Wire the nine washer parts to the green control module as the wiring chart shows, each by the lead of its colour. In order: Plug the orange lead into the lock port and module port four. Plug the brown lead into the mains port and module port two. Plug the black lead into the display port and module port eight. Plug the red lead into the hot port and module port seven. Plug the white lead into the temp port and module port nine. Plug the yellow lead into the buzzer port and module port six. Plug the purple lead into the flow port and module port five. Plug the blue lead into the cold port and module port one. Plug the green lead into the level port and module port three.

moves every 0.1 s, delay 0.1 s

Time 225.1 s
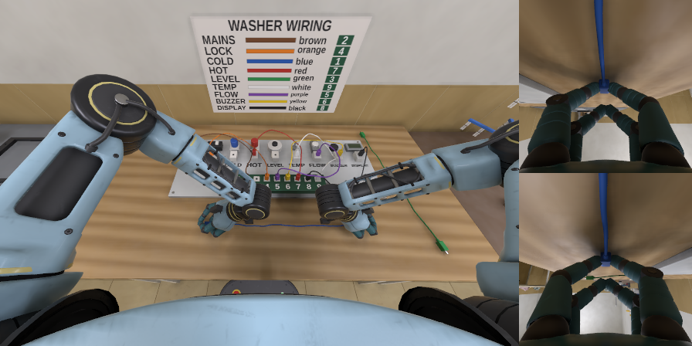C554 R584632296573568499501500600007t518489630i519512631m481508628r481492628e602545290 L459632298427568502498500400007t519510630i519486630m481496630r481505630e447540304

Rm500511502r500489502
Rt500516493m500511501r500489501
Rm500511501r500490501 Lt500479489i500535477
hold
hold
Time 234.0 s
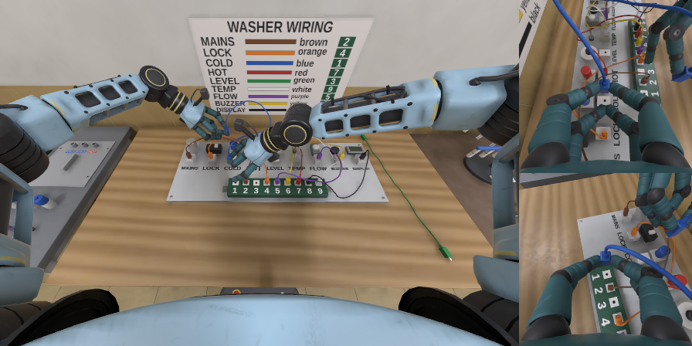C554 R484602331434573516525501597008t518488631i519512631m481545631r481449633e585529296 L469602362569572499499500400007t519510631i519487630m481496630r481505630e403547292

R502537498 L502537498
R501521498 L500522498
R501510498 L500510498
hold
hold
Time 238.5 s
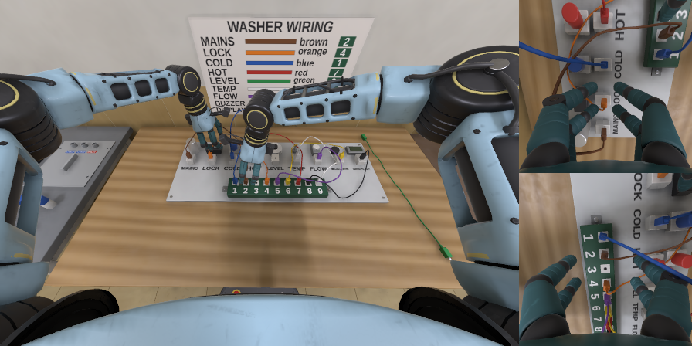C554 R494605332490600502504498600077t519453631i519547631m481546631r481455631e567529300 L460604361510600500499500400021t519519632i519482631m481482631r481518631e416533297

R521446498e501473490 L480446478500500511500
R514449498499499495500 L487450467
R507456497 L494457460
R503463498 L498464461
R501477499 L500476473
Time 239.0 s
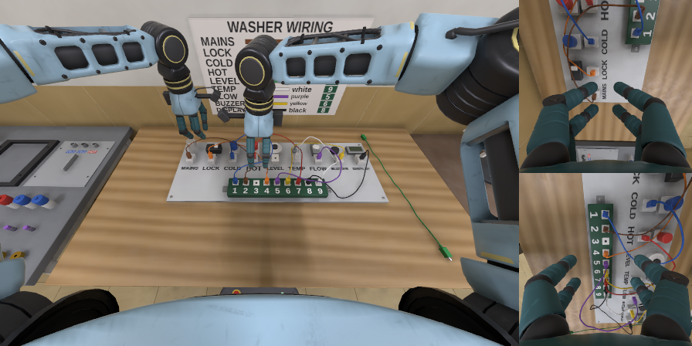C554 R500584332499600500502500600077t519453631i519547631m481546631r481454631e568520297 L454584349500600502499502400021t519518632i519482631m481482631r481518631e408520288

L501488485
hold
R501499499 L501499498
hold
hold
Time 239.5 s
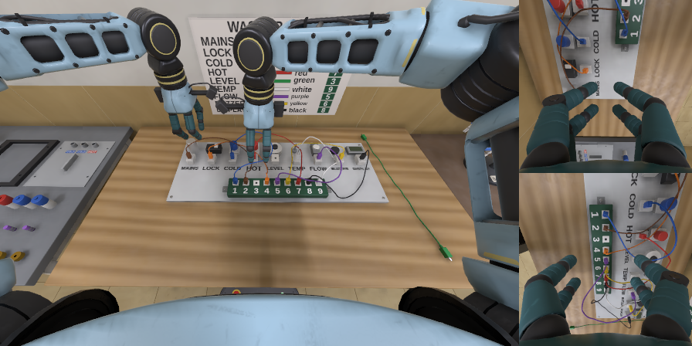C554 R500582332500600500502500600077t519453631i519547631m481546631r481454631e568519296 L454581346500600500499500400021t519518632i519482631m481482631r481518631e406519285

hold
hold
hold
B502498494
B506495484
B510492473
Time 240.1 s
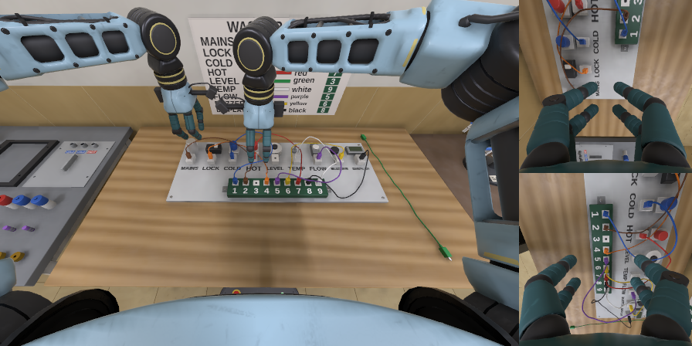C554 R501581332500600500502500600077t519453631i519547631m481546631r481454631e570519297 L454581346501600500499500400021t519518632i519482631m481482631r481518631e408519288

B513489462
B516486452
B519483443
B522480436
B524478431
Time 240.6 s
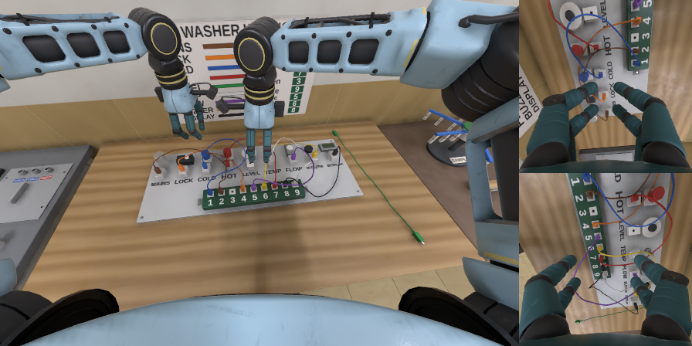C554 R501582332500600500502500600077t519453631i519547631m481546631r481454631e572519296 L454581346500600500499500400021t519518632i519482631m481482631r481518631e410519290

B525477427
B526476424
B526476422
B525477423
B524477427
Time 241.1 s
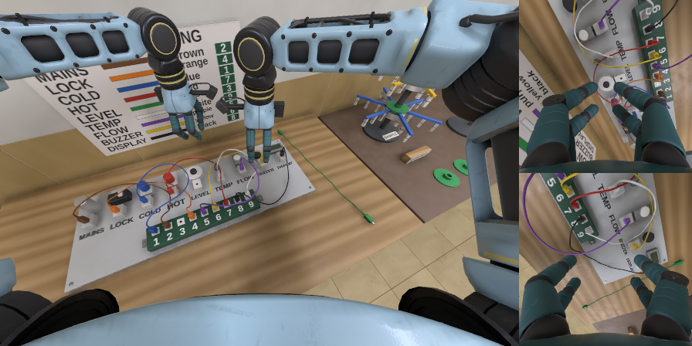C554 R500582332500600500502500600077t519453631i519547631m481546631r481454631e572519295 L454581345500600500499500400021t519518632i519482631m481482631r481518631e409519289

B523478432
B522481437
B519484444
B516486453
B513489463
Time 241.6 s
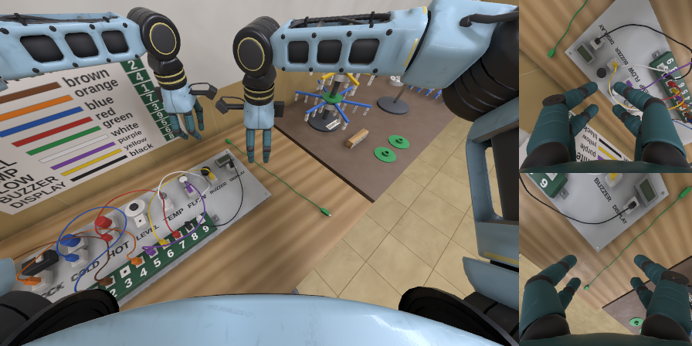C554 R500582332499600500502500600077t519453631i519547631m481546631r481454631e570519295 L454581345500600500499500400021t519518632i519482631m481482631r481518631e407519287

B509492474
B505495485
hold
L499499498500500500500
hold
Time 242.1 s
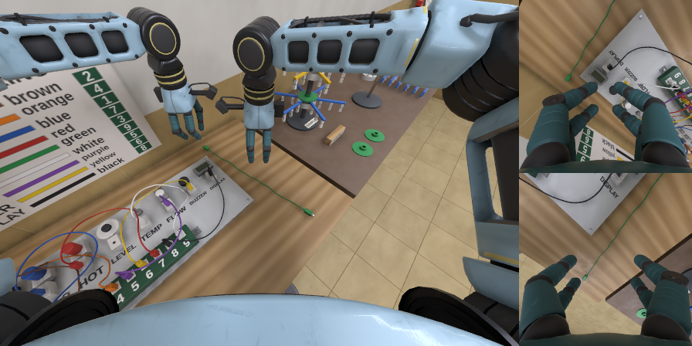C554 R500581332499600500502500600077t519453631i519547631m481546631r481454631e568519296 L454581345500600500499500400021t519518632i519482631m481482631r481518631e405519285

hold
hold
hold
hold
hold
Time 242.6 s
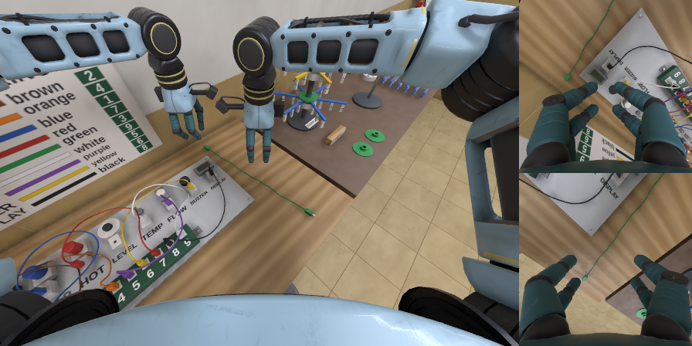C554 R500582332500600500502500600077t519453631i519547631m481546631r481454631e568519296 L454581345500600500499500400021t519518632i519482631m481482631r481518631e406519286

R511499493499502498500t500509500i500490500m500491500r500509500 L496499509501502503500
R523499487498504495500t500511500i500488500m500489500r500512500 L493499522502505507500
R537500480497508490500t500511500i500488500m500489500r500511500 L489500535505510513500
R546501474495511485500t500511500i500488500m500489500r500512500 L488501543507515518500
R551503470493516478500t500512500i500488500m500488500r500512500e508489492 L488504545509519523500e539502519
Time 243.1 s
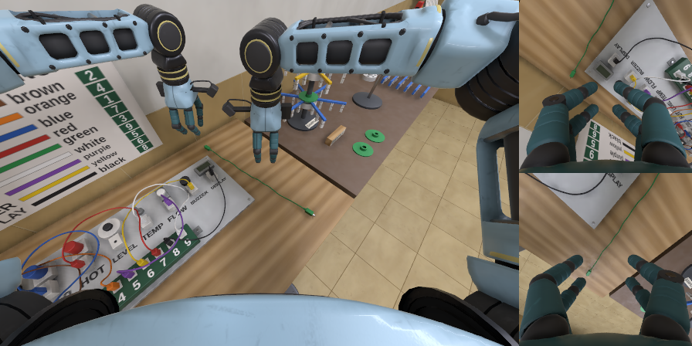C554 R509582327507600498508502600054t519465631i519535631m481536631r481465631e574517294 L451581354491600503491502400021t519518632i519482631m481482631r481518631e413520291

R551505469490520473500t500512500i500488500m500488500r500512500e500490495 L488506543510521527500e537506518
R548508471489522470500t500511500i500488500m500487500r500512500e491495499 L490509539511522529500e532510516
R542512474489523469500t500507498i500490497m500489497r500510497e485501504 L491513535511523529500e524516515
R537522477489523469500t500504500i500496500m500495500r500505500 L493524531511523529500e519521514
R533534479490522470500t500508498i500490497m500489497r500511497 L495536528511522528500e514529514
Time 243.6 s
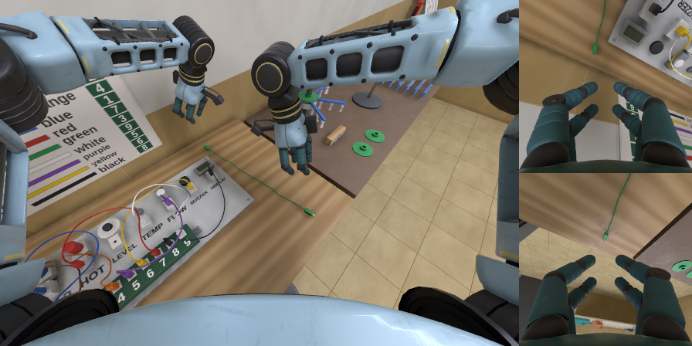C554 R530585315540589477539506592022t519481631i519519630m481519630r481481630e571515294 L445585372458587524459505409021t519518632i519482631m481482631r481518631e426524297

R528549483491519473500t500514495i500480492m500480492r500520492 L496550523510519524500e511539515
R522559486493515479500t500502499i500497499m500496499r500503499 L498560518508516519500e509546514
R517561490496509487500t500494502i500507503m500508503r500492503 L498561513505510512500e507550511
R512557492 L498557508
R508548494500501498500 L498548504
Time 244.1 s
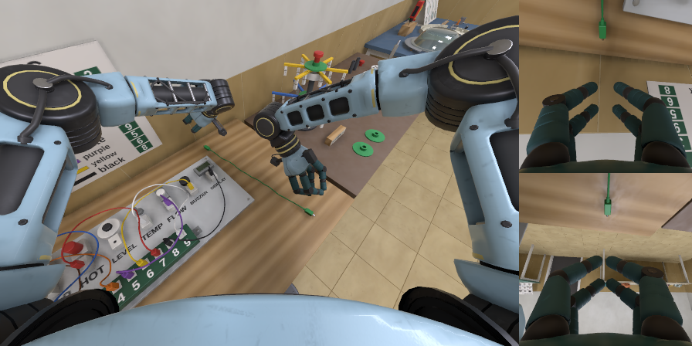C554 R540607308558568456560500580012t519485630i519513629m481513630r481487630e564529300 L443607382443569544439499421021t519518632i519482631m481482631r481518631e430542302

R505538495 L500538501
R503523497m500501500 L500523499
R501511498 L500511499
hold
hold
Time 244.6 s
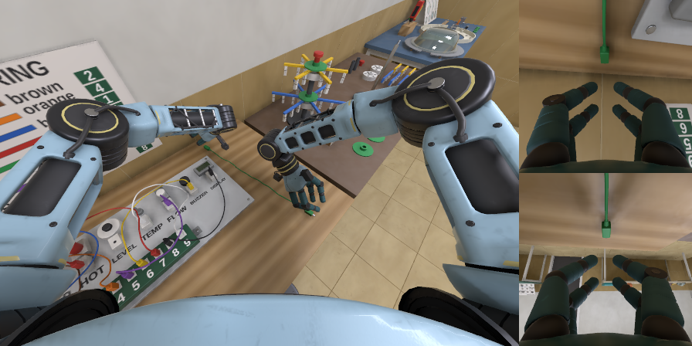C554 R542619307559568455561500580019t519482631i519518631m481518631r481482631e563535302 L443620383442568545438500421021t519518632i519482631m481482631r481518631e432549303

hold
hold
hold
R502509499 L501509499
R503519500e503519503 L501518499501499500500
R504526500e501525504 L502525499
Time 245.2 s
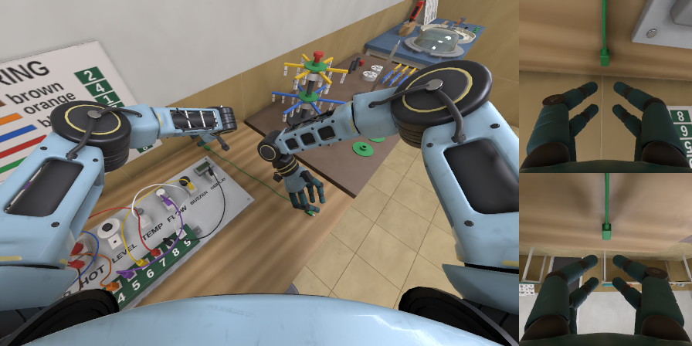C554 R542622308558568456561500580019t519482631i519518631m481518631r481482631e563537303 L443622383442568545438500421021t519518632i519482631m481482631r481518631e433551304

R503527500e499523503 L501526499501499500500
R502523499e499520502 L501522499500499500500
R500517498e501517501 L500517498
R500510499 L500510498
hold
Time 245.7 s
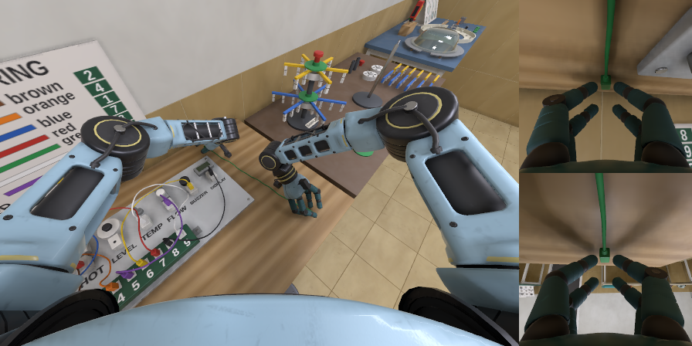C554 R543631308558568455561500579019t519482631i519518631m481518631r481482631e563545304 L443631383442568544440500420021t519518632i519482631m481482631r481518631e436557303

hold
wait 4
Rt500505500i500495500m500495500r500505500 Lt500494499i500505500m500505500r500496500
R500500498
Rt500505500i500495500m500495500r500505500 Lt500494500m500505500r500496500
Rt500505500i500495500m500495500r500505500 Lt500496500i500505500m500505500r500496500
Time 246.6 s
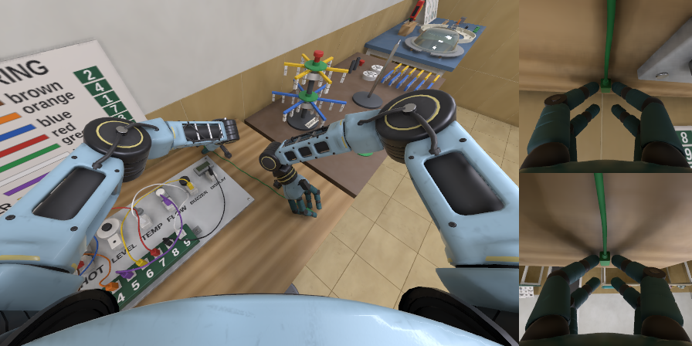C554 R543631308558568456561500580012t519486631i519514631m481514631r481486631e564546304 L443632383442568544439500420013t519514631i519485631m481486631r481515631e436557303

Rt500499500i500500499m500495500r500505500 Lt500501500i500500499r500496500
R501499499t500499500m500495500r500505500 Lt500496498i500506498m500505498r500495498
Rm500495500r500505500 Lt500487494i500519491m500517491r500484492
Rm500495500r500505500 L500500498t500480490i500529484m500525484r500475485
R500500499t500506498i500492498m500493497r500507497 Lt500480490i500529484m500522486r500478487
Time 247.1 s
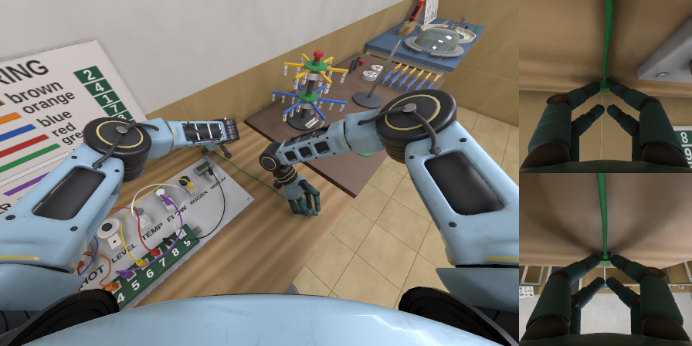C554 R543631308558568456561500580013t519486631i519515631m481507631r481492631e564546304 L443632383442568544439500420009t519511630i519487631m481495628r481507628e436557303

Rt500515493i500478490m500481488r500520488 Lt500482491m500520488r500480488
R500501499t500523488i500467481m500470478r500531478 Lt500482491
Rt500523487i500466478m500469476r500532476 L500500499
Rm500469477
Ri500466478
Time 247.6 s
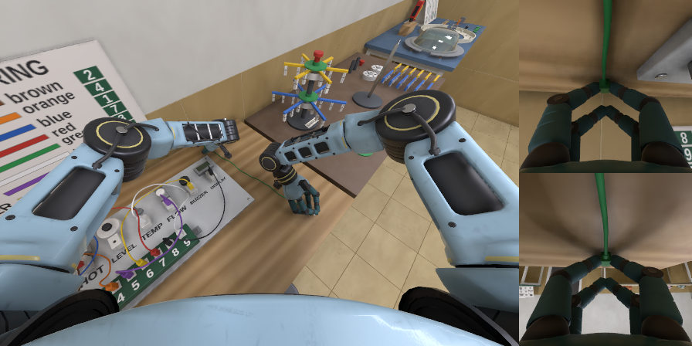C554 R543632308558568456561500580007t519489630i519512630m481505630r481495630e564546304 L443632383442568544439500420008t519511630i519487631m481496628r481506628e436557303

hold
R500500499
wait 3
Lt500484493m500498502r500503502
Lm500489503r500512503
Lm500486505r500514504
Lm500486504r500514504
Lt500483492m500485503r500515503
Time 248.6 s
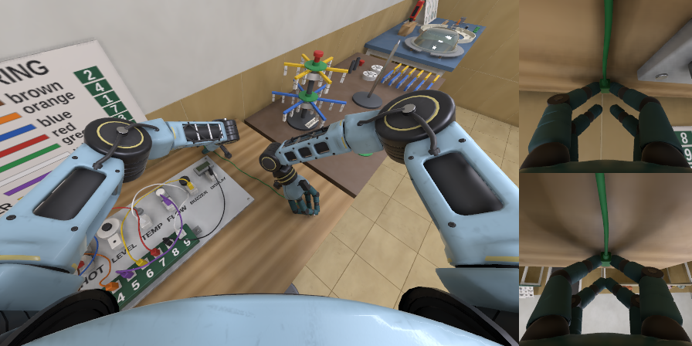C554 R543632308558568456561500580007t519489630i519512630m481505630r481495630e563546304 L443632383442568544439500420008t519511630i519487630m481484632r481518632e436558303

Lm500485502r500515502
Lm500485501r500515501
Lm500485501r500515501
Lm500485500r500515500
Lm500485499r500515499
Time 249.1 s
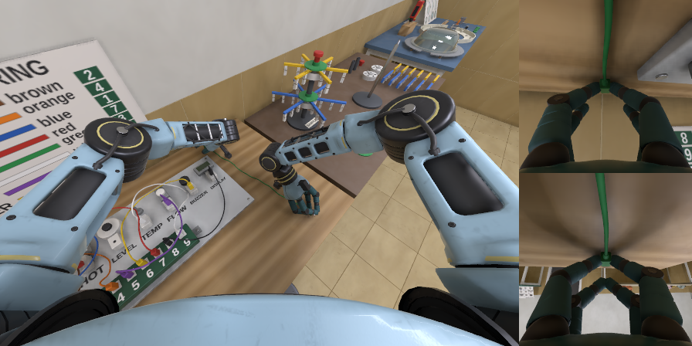C554 R543632308558568456561500580007t519489630i519512630m481505630r481495630e563546304 L443632383442568544439500420008t519511630i519487630m481462634r481540634e436558303

Lm500485498r500515498
Rt500521489i500465477 Lm500488498r500515497
hold
hold
R500490499 L499490498
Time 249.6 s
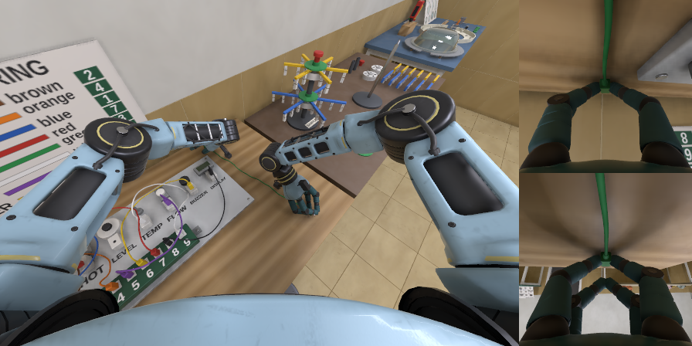C554 R543632308558568456561500580007t519489630i519512630m481505630r481495630e563546304 L443632383442568544439500420008t519511630i519487630m481447632r481558631e436558303

R500478499 L499478498
R501461499500499500500 L498460497501499500500
R503448500502498501500 L496447494501498498500
R506441502508495504500e522455489 L490441486500494491500
R508441504514492508500e530448482 L485441479499491482500
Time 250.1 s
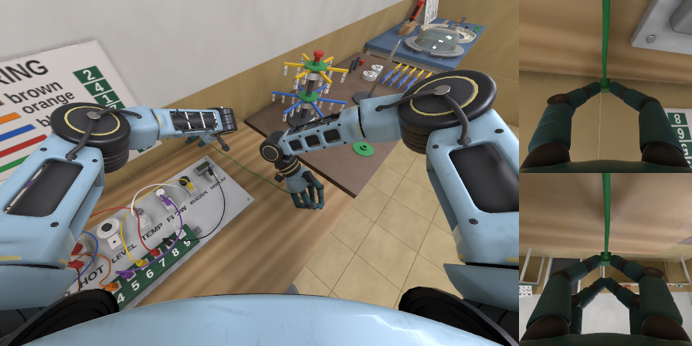C554 R544616308558571460558498581007t519489630i519512630m481505630r481495630e569535301 L442616381443570544441503419008t519511630i519487630m481446632r481559631e428547302

R509447507521488514500 L481447472498488473500
R509455509525486519500 L480454467498487466500
R508463511527484522500 L481462463498487462500
R507470513526482524500 L483469462498489461500
R506475516524481525500 L486475461498490462500
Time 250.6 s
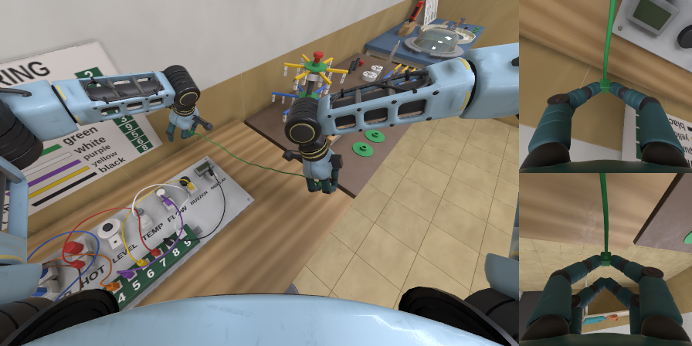C554 R547598314539592500543481588007t519489630i519512630m481505630r481495630e591518287 L435598367476591534462524410008t519511630i519487630m481446632r481559631e400538289

R504480518521481526500 L488479460499491463500
R502483521518480527500 L491483459499492464500e455511448
R500486523516479528500 L493486458498493465500e461512446
R497489525513478530500 L496489456497493465500
R494491527510478531500 L499491455496493465500
